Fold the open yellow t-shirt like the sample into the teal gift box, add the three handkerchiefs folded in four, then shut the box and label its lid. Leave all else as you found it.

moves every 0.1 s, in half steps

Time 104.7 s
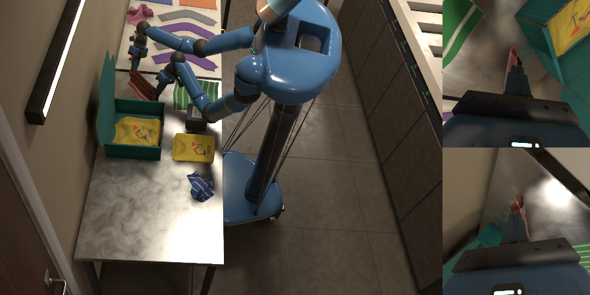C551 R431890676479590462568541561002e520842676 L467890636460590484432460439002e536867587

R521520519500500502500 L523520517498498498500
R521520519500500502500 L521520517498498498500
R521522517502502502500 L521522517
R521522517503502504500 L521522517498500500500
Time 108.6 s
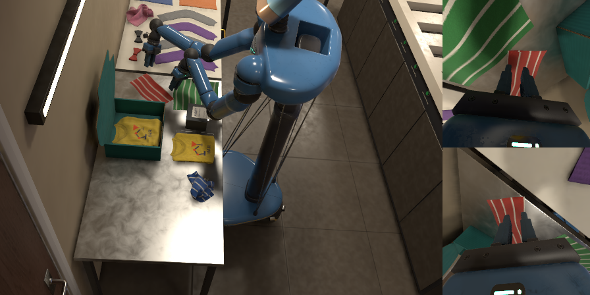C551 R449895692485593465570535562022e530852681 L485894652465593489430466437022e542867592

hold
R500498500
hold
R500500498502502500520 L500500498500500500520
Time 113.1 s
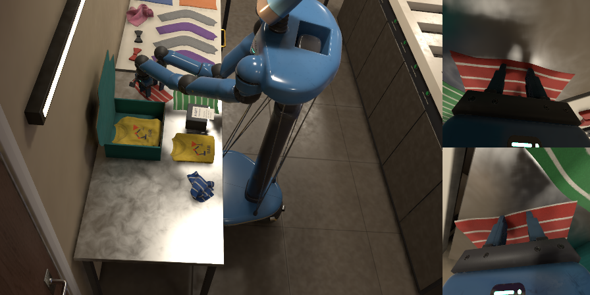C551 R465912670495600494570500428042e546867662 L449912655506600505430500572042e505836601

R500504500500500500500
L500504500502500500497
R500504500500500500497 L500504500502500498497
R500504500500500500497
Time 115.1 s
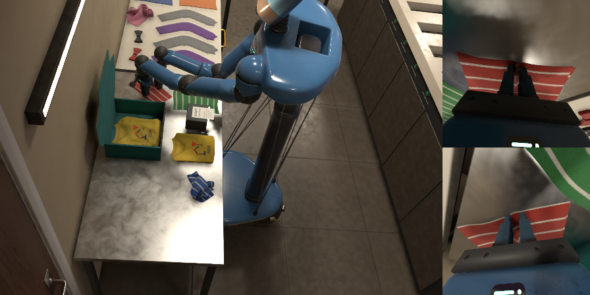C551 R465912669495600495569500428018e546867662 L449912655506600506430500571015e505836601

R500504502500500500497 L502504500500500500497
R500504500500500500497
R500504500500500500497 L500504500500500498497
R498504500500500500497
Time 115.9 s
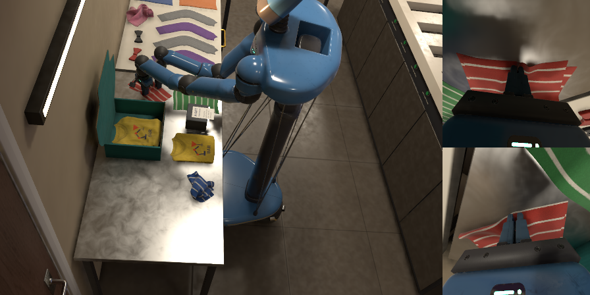C551 R465912670495600495569500428007e546867662 L449912655505600506430500572002e505837601

R500504500500500500497
L500504500500500500506
hold
hold
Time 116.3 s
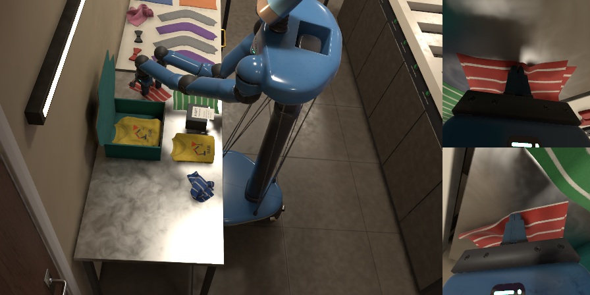C551 R465912670495600495569500428000e546867662 L449912655505600506430500572002e505836601

hold
hold
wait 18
R500504500498500500540 L502504498500500498540
R500504500498500500540
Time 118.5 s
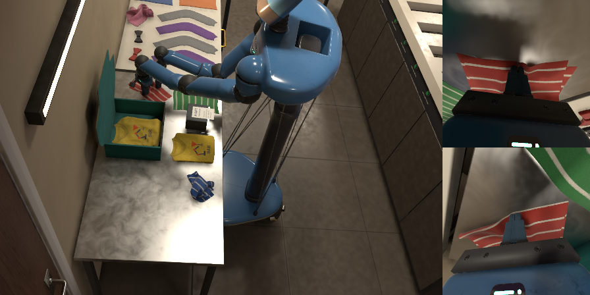C551 R465912670495600494569500428000e546867662 L449912655506600506430500572002e505836601

R500504500500500500540 L500504500
R500504500500500500539
hold
hold
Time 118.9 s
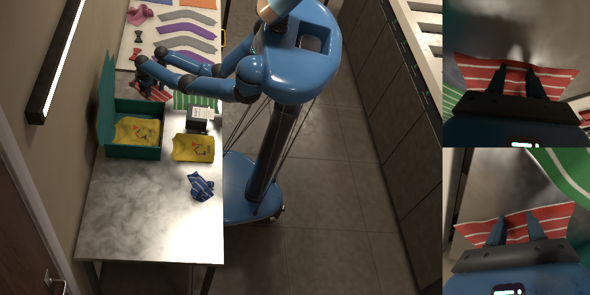C551 R465912669494600494569500428042e546867662 L449912655506600506430500572042e505836601

hold
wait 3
R500498500 L500498498
R500492500502500498500 L500492498498500502500
R500486500504500497500 L497488496497498505500
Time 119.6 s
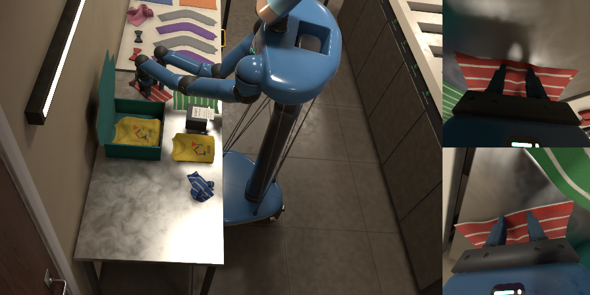C551 R465911670496600495569500428043e545867662 L449911654505600505430500572042e506837601

R500484500506498497500 L497488496497498505500
R500490502505496495500 L495490495495496505500
R498496502505494493500 L495496491495496505500
R498502500505496495500 L497500494497496505500
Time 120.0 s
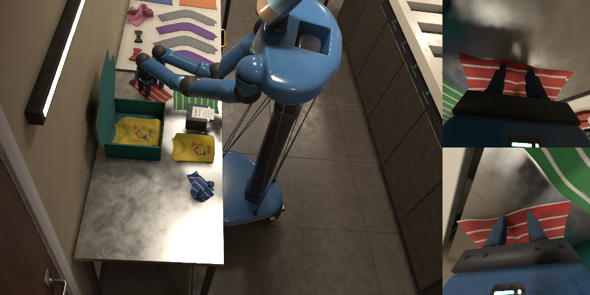C551 R464909670499600499572500430043e543866661 L447909653501600501428500569042e507839601

R498504500504498497500 L499504496
R500506500 L500508500498500500500
R502510500 L500510500
R502512500 L502510500
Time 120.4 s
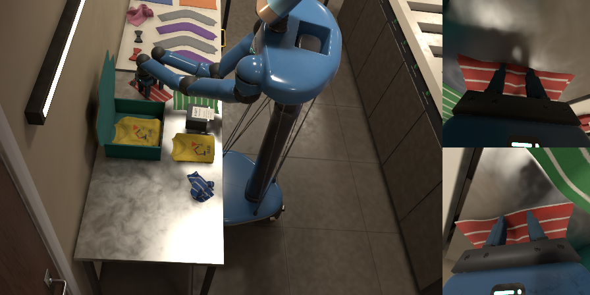C551 R464911670500600500572500431043e543866661 L447911653501600500428500569042e507838601

R500510500 L500510500
R500506500 L500506500
hold
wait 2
R500502500
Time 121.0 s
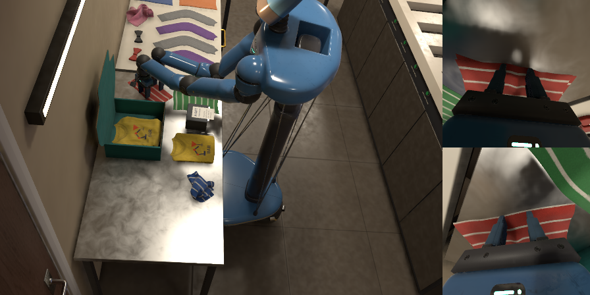C551 R464912670500600500572500431043e543866661 L447912653500600500428500569042e506838601

R500504500 L500504500
hold
hold
R500504500500500498497 L500504500500500500497
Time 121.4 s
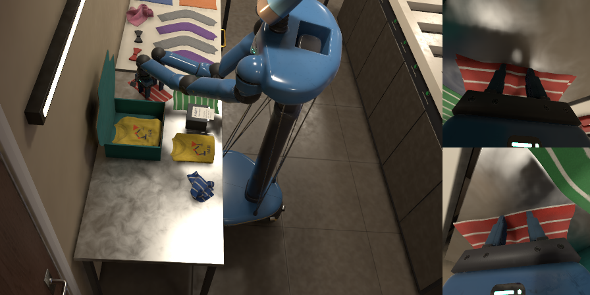C551 R464912670500600500572500431043e543866661 L447912653500600500428500569042e506837601

hold
R500504500500500500500
hold
hold
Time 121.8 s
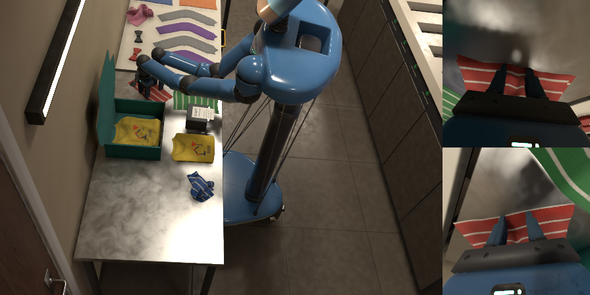C551 R464912670500600500572500431040e543866661 L447912653500600500428500569039e506837601

R500504500500500500497 L500504500500500500497
hold
R500504500500500498497 L500504500500500500497
hold
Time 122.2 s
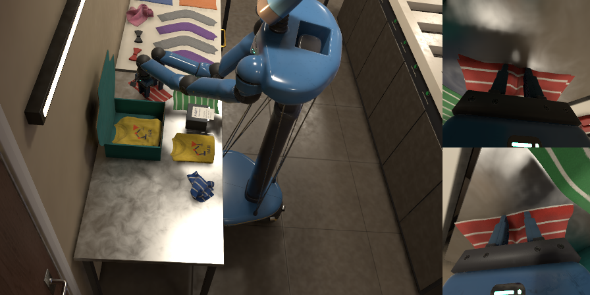C551 R464912670500600500572500431034e543866661 L447912653500600500428500569034e506837601

R500504500500500500497 L500504500500500500497
hold
R500504500500500500497 L502504500500500500497
hold
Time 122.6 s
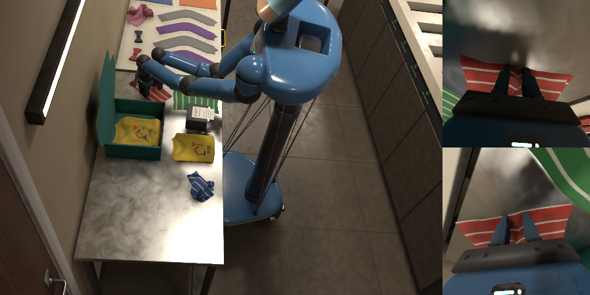C551 R464912670500600500572500430029e543866661 L447912653500600500428500569028e507838601

R500504500500500498497 L500504500500500500497
hold
R500504500500500500497 L500504498500500500497
hold
